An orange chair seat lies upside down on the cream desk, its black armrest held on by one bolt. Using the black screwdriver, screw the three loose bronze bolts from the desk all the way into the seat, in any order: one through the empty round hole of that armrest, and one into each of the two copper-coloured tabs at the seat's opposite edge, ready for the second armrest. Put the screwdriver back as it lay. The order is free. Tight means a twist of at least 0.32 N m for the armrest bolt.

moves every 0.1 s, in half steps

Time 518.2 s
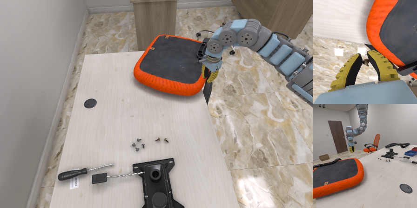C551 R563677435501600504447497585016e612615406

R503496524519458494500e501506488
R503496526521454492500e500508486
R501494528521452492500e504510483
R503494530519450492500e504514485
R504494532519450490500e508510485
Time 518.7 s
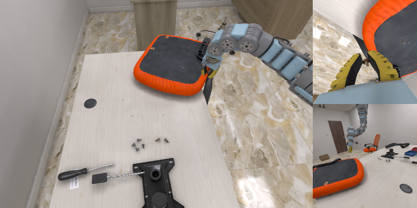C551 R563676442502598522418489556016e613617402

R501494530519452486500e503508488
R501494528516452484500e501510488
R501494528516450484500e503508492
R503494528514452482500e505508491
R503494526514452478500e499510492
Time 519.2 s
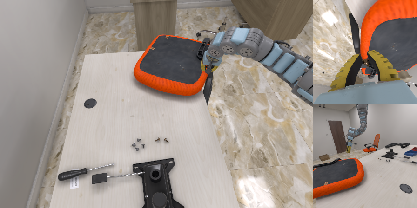C551 R564674450502593538401497511016e614620399

R503494528513452476500e499506494
R505494528511454475500e496504498
R505494528509454473500e494506499
R503494526509456471500e490504501
R503494528508456469500e488504503
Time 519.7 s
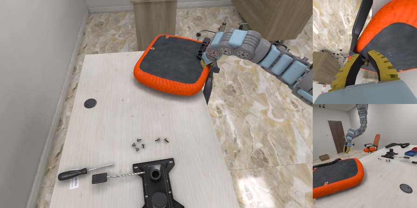C551 R565672459505587549410525463016e612621399

R503494530507458469500e488506503
R503494528506458467500e488504503
R503494526506458467500e488504501
R503492526506458465500e486506502
R501492528504460463500e486502502
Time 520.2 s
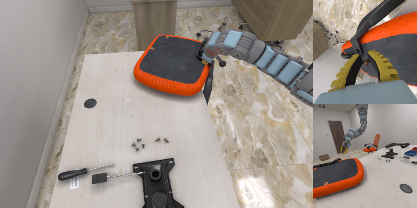C551 R566671466509583556440549437016e608622400

R503494528504460463500e487500506
R505494528504462461500e485500506
R507494525503466459500e478506503
R503492526503468457500e472508501
R503494526503470455500e470504503
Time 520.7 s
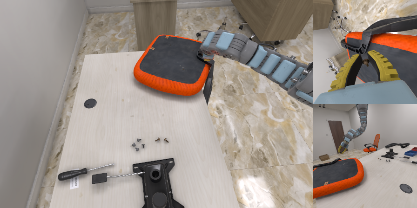C551 R567669474518575563493565424016e603623402

R505494526503472453500e466504504
R505492526502474451500e462506502
R501492524500478452500e458508499
R503494524500480450500e453512497
R503492524500482450500e451508498
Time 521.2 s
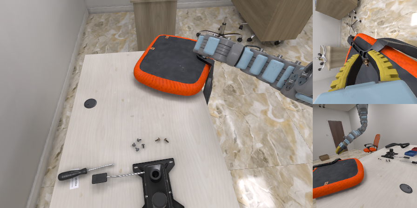C551 R568668482534563570541557429016e592625402

R505492524498484448500e447512496
R503490522498486448500e441514495
R500492520498490448500e437512491
R503492522498492448500e430520486
R503492522498492448500e429528482
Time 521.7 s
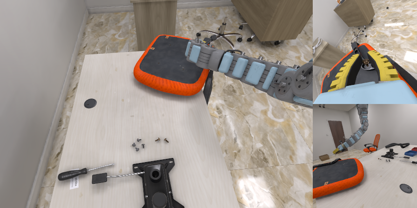C551 R570666489552543574571526435016e576629401

R502502518498492452500e433526481
R502514514498494462500
R501532506499498476500e444520484
R496546500501498490500e456522489
R498550500
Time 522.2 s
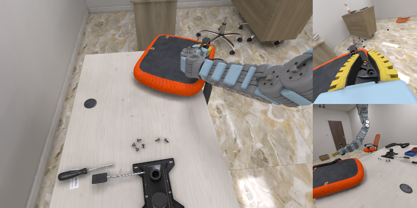C551 R571670493559527576578502438016e558634397

R498548498
R498528500
R498508498498500502500
R500502500
hold
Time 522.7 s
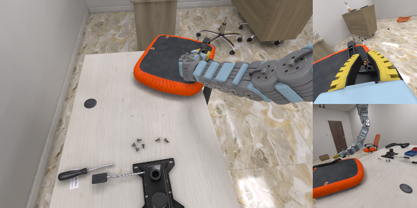C551 R570679492559527576579502438016e553635397

hold
R504506502
R507514505
R507516507
R505514506
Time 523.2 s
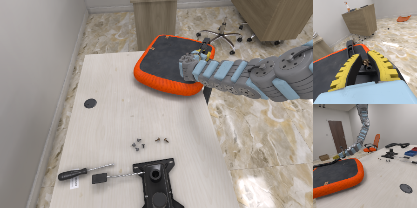C551 R571681493559527576579502438016e552635398

R502514504
R500512500
R500506500
hold
R498502500
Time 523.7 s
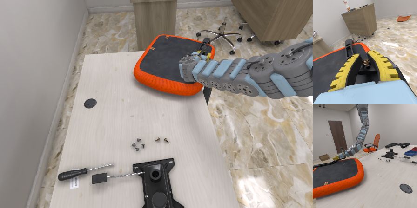C551 R572683494559527576579502438016e552636399

hold
hold
hold
hold
R500504502
R500506502
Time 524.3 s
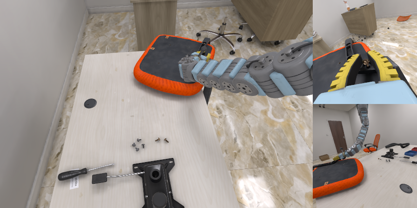C551 R571684494559528576579502438016e552636399

R500504502
R502506500
R502506500
hold
hold
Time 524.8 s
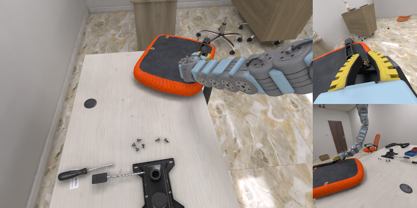C551 R572684494559527576579502438016e552636400

R498504498500500500497
hold
R500504498
hold
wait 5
R502502498
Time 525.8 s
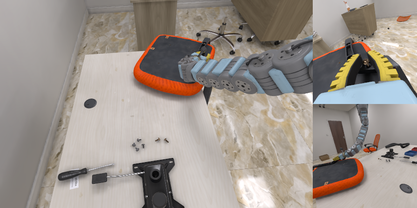C551 R571685494559527576579502438016e551636400

R502498498
hold
R500498498
R500498498
hold
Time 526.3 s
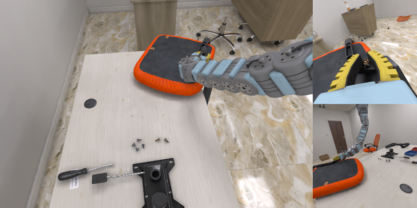C551 R571684494559527576579502438016e552636399

R502498500
hold
hold
hold
R500502500
R498502500
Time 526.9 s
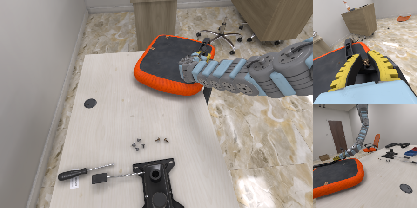C551 R572684494559527576579502438016e552636399

hold
hold
hold
hold
R500502500
R500504500
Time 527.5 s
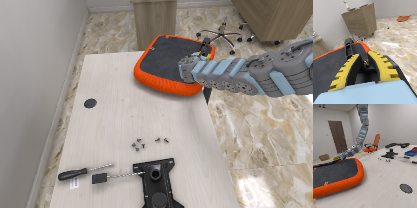C551 R571685494559527576579502438016e552636399

R500504500
R500504500
R500506498498500502497
hold
R500506498500500500500
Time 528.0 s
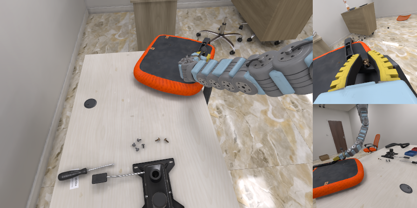C551 R571685494559528576579502438016e552636400

R502500498
R502500498500500500506
hold
hold
hold
hold
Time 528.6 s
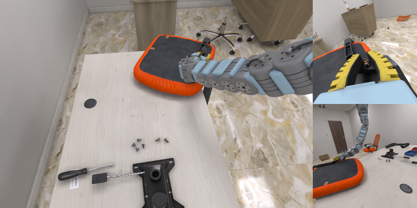C551 R572685494559527576579502438016e552636400

R500498500
hold
R500498500504500504500
R500498500507500507500
R502500498507500509500
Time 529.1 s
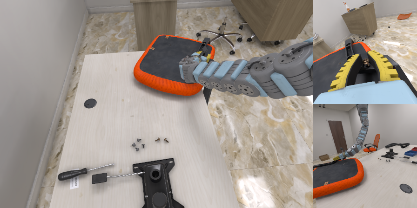C551 R571685493558528577578507438016e553637399

R502500498507500507500
hold
R502502500502500500500
hold
R500502500
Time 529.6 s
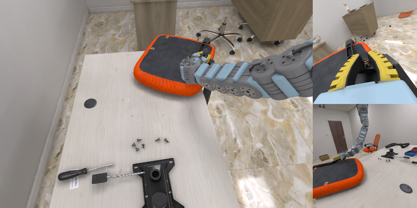C551 R572685493557527577578511438016e555639398

hold
hold
R498500500
R496500500
hold
hold
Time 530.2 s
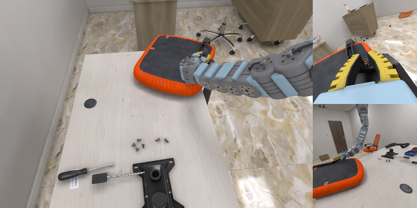C551 R571685493558527577578511438016e554639398

hold
R500502500
hold
R500502500
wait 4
R500502500
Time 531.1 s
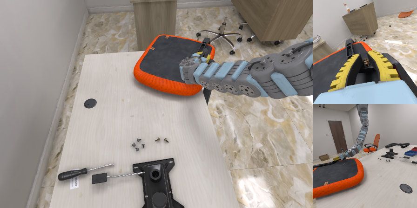C551 R571685493557527577578511438016e554638398

R500504500
R500506500
R500500500
hold
hold
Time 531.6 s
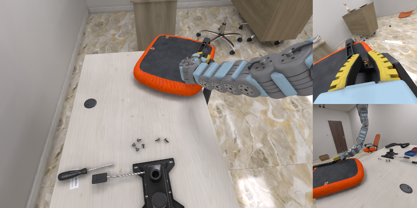C551 R571685493557527577578511438016e554638398

hold
hold
hold
R500500500500500500511
hold
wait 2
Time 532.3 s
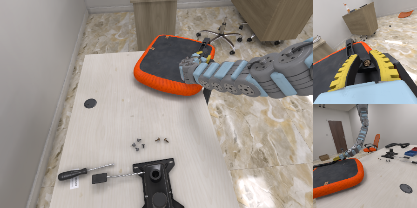C551 R571685493558527577578511438026e554638398

hold
hold
R502480500500500500540
R502460502498500502540
R501456510489496505531e555492502
R500456520479492508500e557472520
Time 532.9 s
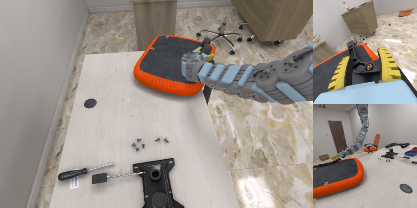C551 R571680494557530577578510438066e561638398

R495466529471490513500e553454538
R492480535462486518500
R497494541454484521500
R497500541452482522500
R496500539454484521500
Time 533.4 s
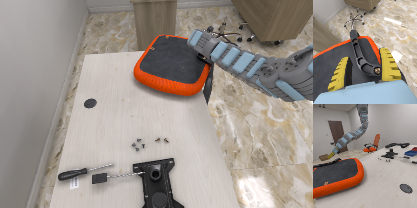C551 R570674502541563566584503446071e571624412

R496500533458486521500
R493500529462486518500e498446569
R495498527468486516500e502452566
R499498524472488515500e502450566
R496504519475490513500e499452563
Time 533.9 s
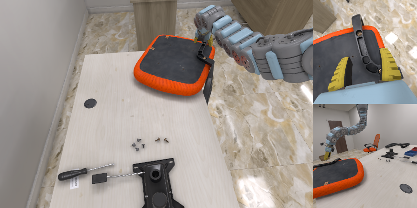C551 R568675511519589541591500458071e570608430

R499522512485494508500e495466543
R498534504493498505500e493480525
R500524498
R502506500
hold
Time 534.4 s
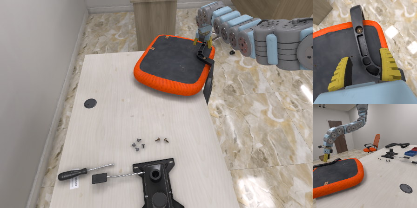C551 R568680513515593534592500460071e569603437

R498500500
hold
R498500500500500500491
R500514500
R500532502
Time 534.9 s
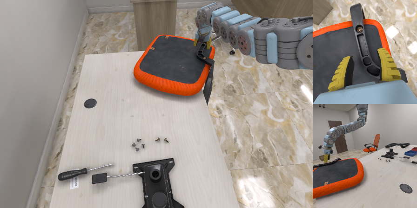C551 R568682513514593534592500461062e568603437

R500536500
R500532498
R502530498
R502528500
R500516502
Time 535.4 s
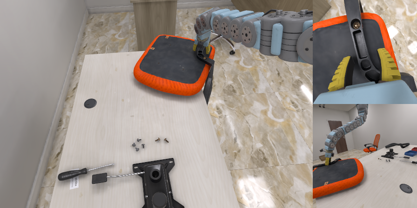C551 R568691513515593534592500460062e569604441

hold
hold
R498500500
hold
R500500500500500500460
R500500500500500500460
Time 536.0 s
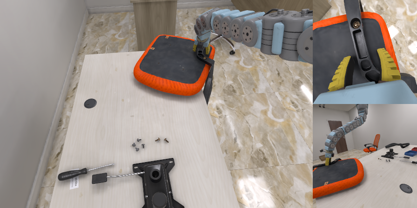C551 R568691513515593534592500460054e570604441

R500500500500500500460
R500500502500500500460
R504500500500500500490
R504502500502500500490
R502502500500500500490
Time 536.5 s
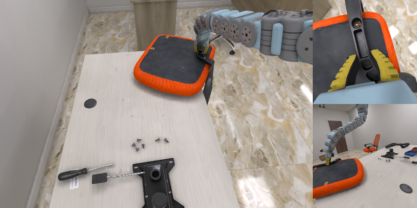C551 R567691513515593535592500461032e569604441

R504502500500500500490
R504502502
hold
hold
hold
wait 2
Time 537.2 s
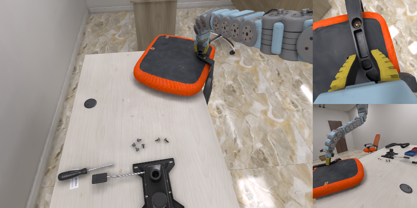C551 R567691513515593534592500461031e569604441

Re507514495
Re513524490
Re515524492
Re515522492
hold
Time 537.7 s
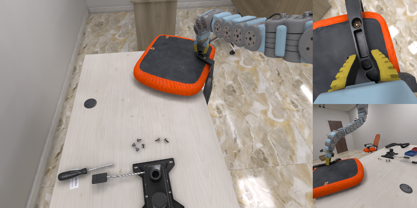C551 R567691513515593534592500461031e572608440

Re514512498
hold
hold
Re513496505
R504502500
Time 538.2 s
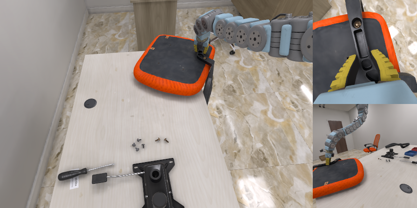C551 R567691513515593534592500461031e574609440

R509504489e519516488
R509504475500504500500e516538464
R516504460500506500500e508556447
R513504452
R511504452498502500500
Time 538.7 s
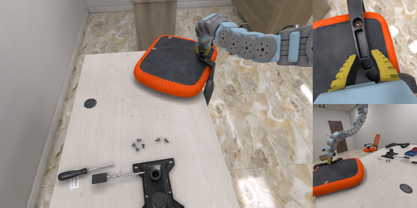C551 R570690508515592535591501458032e576618431

R510506450496504500500
R510506449496504498500
R510506447498502498500
R508508447496502498500
R508508449496502498500
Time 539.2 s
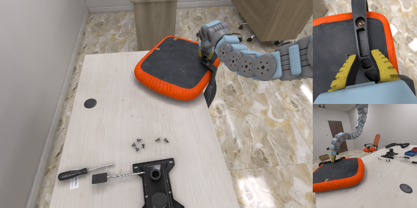C551 R573690498517592535589501454032e576627419

R508508447
R508508445496500498500
R508508443496500498500
R508508443496500498500
R506510443496500500500
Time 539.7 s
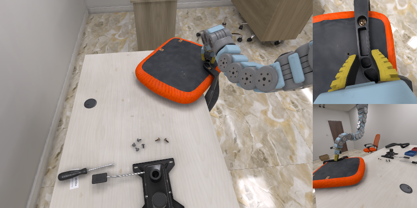C551 R576690488519592534587501450033e575632409

R506510443496500500500
R503510441496500498500
R503510437
R503510435496500500500
R503512439
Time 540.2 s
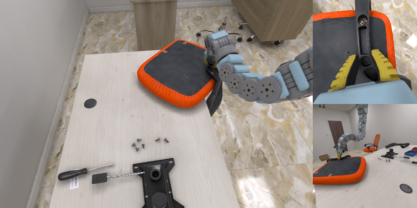C551 R579690478520592534585501447033e576636399

R500512450e492508469
R496512462494498501500e492504481
hold
hold
R491512477
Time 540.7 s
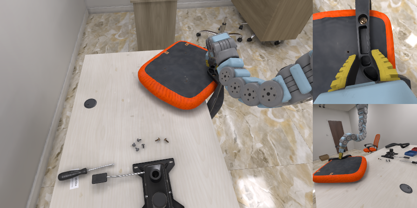C551 R580690474520592533584501446032e575637395

R494512464496498500500
R494512450
R497514438
R497514440
R495514440494500503500
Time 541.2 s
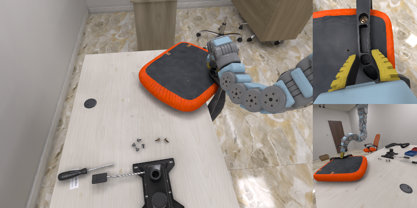C551 R581689468521592534584501446033e575639389

R493516438
R493516436
R492516434
R491516437
R491516437494500501500
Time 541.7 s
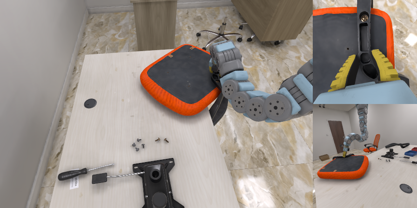C551 R582689460521592534583501445034e576641380

R490516435494500503490
R490516435494500503490e495504456
R491516437494498503470
R491516437
R490516435494500501500
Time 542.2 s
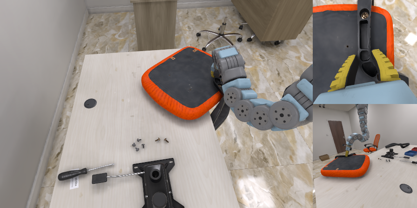C551 R584690450521592534583501444036e576643371

R490514433
R489514437494500503500
R489514443
R489516443494502503500
R489516441
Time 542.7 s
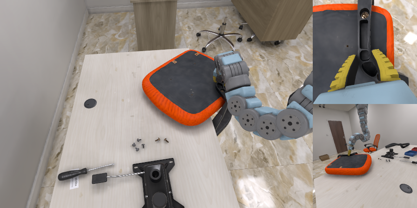C551 R585690440522592533582501443036e578644362

R486516451
hold
hold
R492508483498500502500
R497504494500500500529e498500502
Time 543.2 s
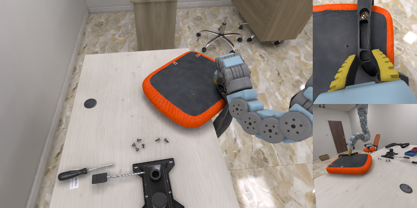C551 R585690438522592533582501443036e578644360

R500502496e496498500
hold
hold
hold
hold
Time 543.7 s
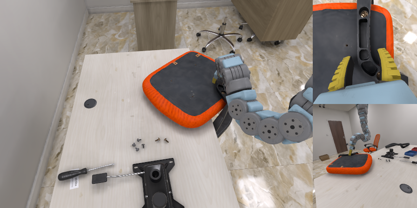C551 R585690437522592533582501443063e578644360

R500466500e490486503
R494434497500500502487e468468504
R470434481501502510500e442452485
R449452460500506518500e429442460
R431480440499508524500e443450440
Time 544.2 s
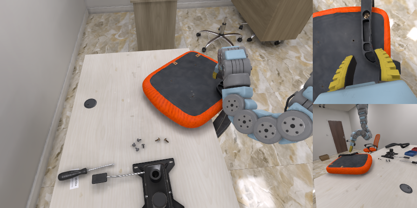C551 R579677432515593534581508441051e567634356

R418502433499508528500e465464427
R413510427497510529500e475468424
R409510426495510529500e479468426
R411506428493510525500e480468434
R413504427490510519500e487476441
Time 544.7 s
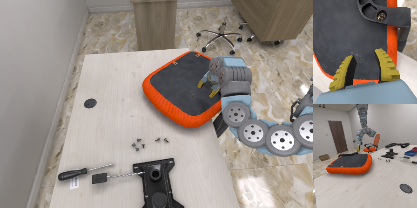C551 R556678413493595531570526434051e560624336

R411502428488510517500e494486448
R413502425488512516500e493492457
R415502427485514512500e484484462
R413500427483514508500e476484470
R411500428482514504500e473492479
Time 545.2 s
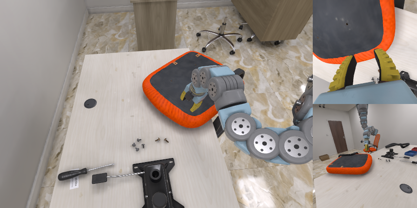C551 R531678392485597520558525422051e556621324

R413502427482516498500e468496486
R415508427481518494500
R415516429479518490500
R422528434481520488500
R431540443484518488500e462512520
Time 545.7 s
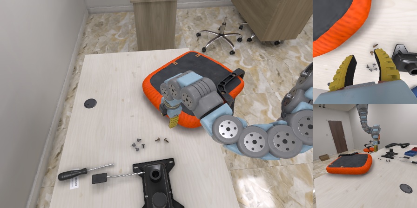C551 R508682372496600506544507410051e544618322

R455556461489512493500e479528527
R478570484494508497500
R495572494
R498560498496500504500
R502534500
